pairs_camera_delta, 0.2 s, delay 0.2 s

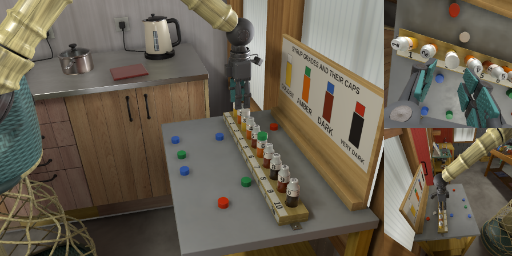R 164 -95 1156, 7 87 49, 16 47 -87, 50. Base. Camera 1497, -7 -87 -49

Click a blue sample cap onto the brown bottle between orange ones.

position x=-58 y=+48 z=+25 rotation rx=-0.1 ry=-0.1 rz=+0.2 | base forward=+0 left=+0 turn_left=+0.0
